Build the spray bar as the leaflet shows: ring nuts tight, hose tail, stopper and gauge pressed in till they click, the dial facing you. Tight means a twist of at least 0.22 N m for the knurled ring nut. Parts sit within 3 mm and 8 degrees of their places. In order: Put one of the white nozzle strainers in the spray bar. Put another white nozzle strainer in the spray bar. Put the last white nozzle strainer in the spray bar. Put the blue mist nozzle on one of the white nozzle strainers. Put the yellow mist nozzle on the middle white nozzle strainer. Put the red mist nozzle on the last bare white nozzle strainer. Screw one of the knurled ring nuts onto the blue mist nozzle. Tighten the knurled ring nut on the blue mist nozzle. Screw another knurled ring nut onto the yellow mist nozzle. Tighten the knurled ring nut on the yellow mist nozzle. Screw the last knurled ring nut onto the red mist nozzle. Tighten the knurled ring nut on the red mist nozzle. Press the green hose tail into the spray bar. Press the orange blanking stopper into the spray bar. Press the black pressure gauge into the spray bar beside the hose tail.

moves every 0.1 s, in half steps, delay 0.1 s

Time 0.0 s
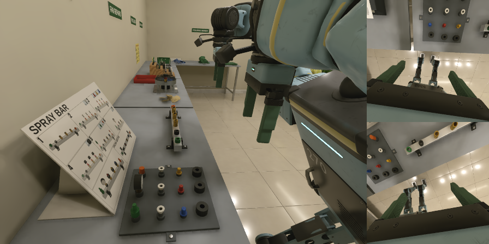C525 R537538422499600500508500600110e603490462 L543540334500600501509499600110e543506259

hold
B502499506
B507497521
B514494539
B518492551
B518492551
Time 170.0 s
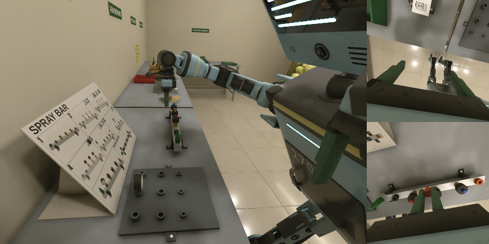C525 R486575467500600500490500600016e559543480 L552540279500600500491500600110e577519214

R515496608
R515498610
R513496608
R513500606
R511520592
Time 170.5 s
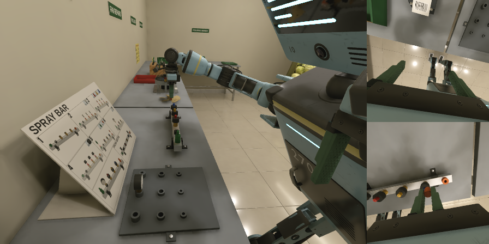C525 R491574497500600499490501600016e562543482 L552540279500600500491500600110e577519214

R510542572
R505550542
R502546516
R500526500
hold
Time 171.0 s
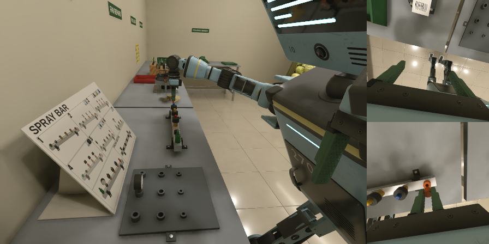C525 R492585508500600500490500600016e564546483 L552540279500600500491500600110e577519214

hold
R500500500
R500502500
R500510500e502496502
R498518500
R500522500
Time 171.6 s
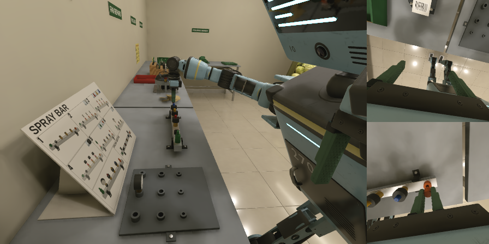C525 R492587507500600500490500600016e564546483 L552540279500600500491500600110e577519214

R500522500
R500518500
R500516500
R500510500
hold
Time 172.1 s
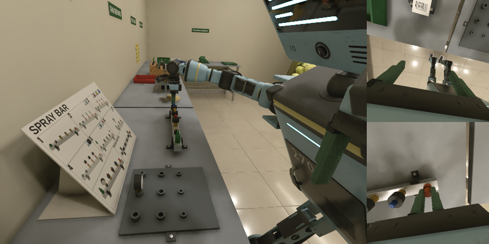C525 R492591507499600500490500600016e565547484 L552540279500600500491500600110e577519214

hold
R500514500
R500520500
R500528500
R500534500
R500534502
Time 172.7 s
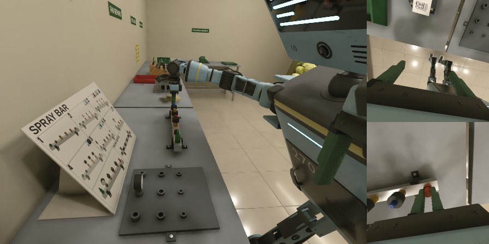C525 R492591507498600500490499600016e565547484 L552540278500600500491500600110e577519214

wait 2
R500524502
R500514502
R500504500
R498496500
hold
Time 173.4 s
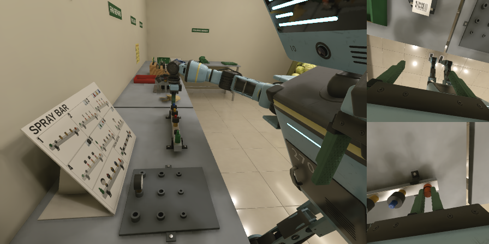C525 R492591507499600500490500600016e565548484 L552540279500600500491500600110e577519214

hold
R500494500500498498515
hold
hold
hold
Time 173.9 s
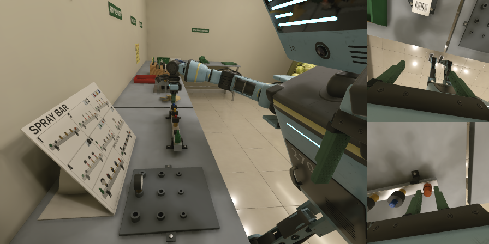C525 R492591507500600500489500599031e564547484 L552540279500600500491500600110e577519214

R500498500
R498480500
R498456496500502500529
R497434478
R495428456
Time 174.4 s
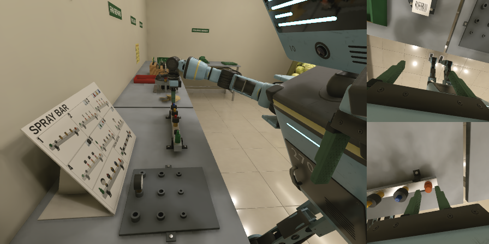C525 R492582506500600500490500600050e563545483 L552540279500600500491500600110e577519214

R492454426e502486500 Le502500500
R489486404e508494500
R489502394
R489504390
R489504390
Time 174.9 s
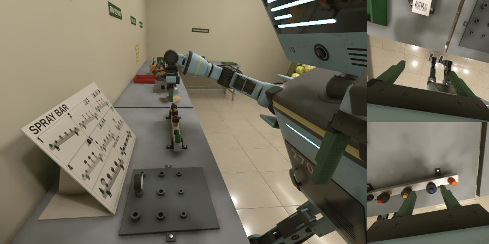C525 R489576480500600501490500600060e562544482 L552540279500600500491500600110e577519214

R489504390
R487504392
R487504392e469496483
R489502394e465492477
R489502392e461492473
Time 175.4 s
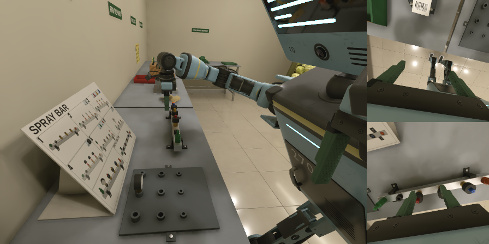C525 R486577450500600500490500600060e554543477 L552540279500600500491500600110e577519214

R489504392
R487502394
R487502394
R489502394
R489502394e450490446
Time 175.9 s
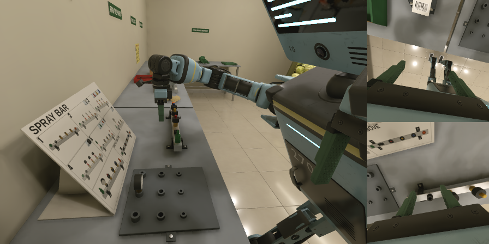C525 R482577421500600500490500600060e541542466 L552540279500600500491500600110e577519214

R487502394500502502500e452490443
R487502394e454490439
R489502394
R489502392
R487502392
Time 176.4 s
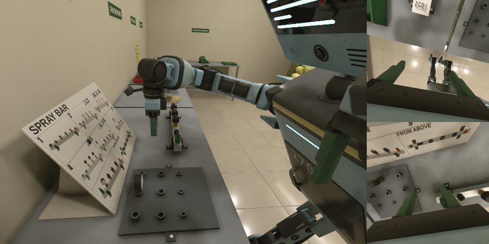C525 R479578391500600500491500600060e527540448 L552540279500600500491500600110e577519214

R487502394
R489502394e469490413
R489502394e473488407
R487502394e477492401
R489512400e483502405
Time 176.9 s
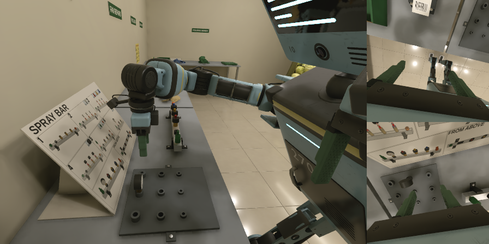C525 R475579361501600500491500600060e519538422 L552540279500600500491500600110e577519214

R491520414e490506420
R494534450
R497538482
R500526498
hold
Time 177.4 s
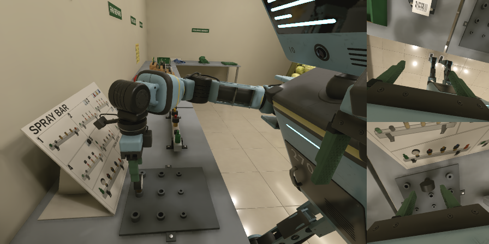C525 R474586349500600500491500600060e517542411 L552540279500600500491500600110e577519214

R500500500
hold
R500502500
R500514500
R502526500
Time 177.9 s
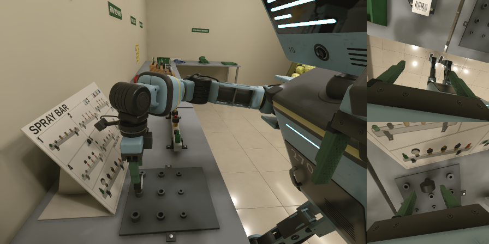C525 R474587349500600500491500600060e517542411 L552540279500600500491500600110e577519214

R502534500
R502536500
R500534502
R500528502
R500516500
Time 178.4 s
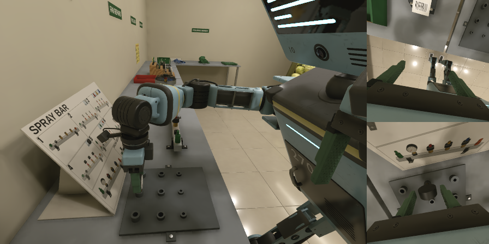C525 R474597349500600500491500600060e517547412 L552540279500600500491500600110e577519214

hold
hold
R500500500500500500460
R500500500500500500460
R500500500500500500460
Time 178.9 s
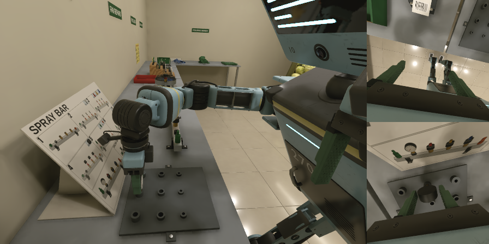C525 R474597349500600500491500600043e517548412 L552540279500600500491500600110e577519214

R500500500500500500460
R500500500500500500490
R500500500500500500490
R500500500500500500490
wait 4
R500480500
R500456502
R502428506e502460500
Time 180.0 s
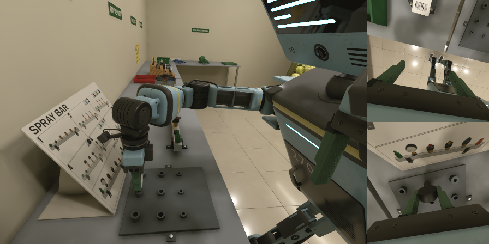C525 R474592349500600500491500600042e517546412 L552540279500600500491500600110e577519214

R506416516e504450508
R513426542
R522448569
R527468587
R529478595
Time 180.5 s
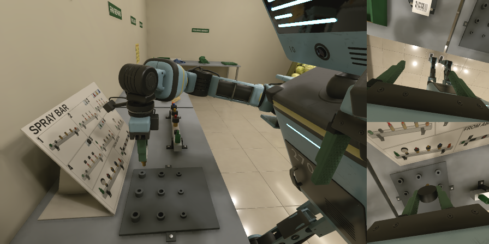C525 R479575363499600500491500600042e520537426 L552540279500600500491500600110e577519214

R531484597e525498593
R531486595e533496589
R531486597e537496585
R531484597e547480583
R529484597e554480582
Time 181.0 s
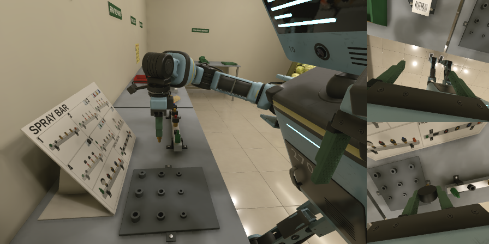C525 R487571389499600500491500600042e530535451 L552540279500600500491500600110e577519214

R529484595500500498500
R531482595
R531484595
R529486595
R527496591
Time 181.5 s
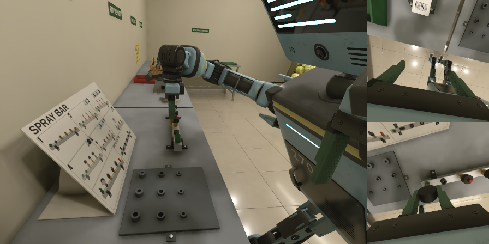C525 R496567416500600500491500600042e545537470 L552540279500600500491500600110e577519214

R522530569
R513564542e537522531
R505564520
R502546506
R502524500
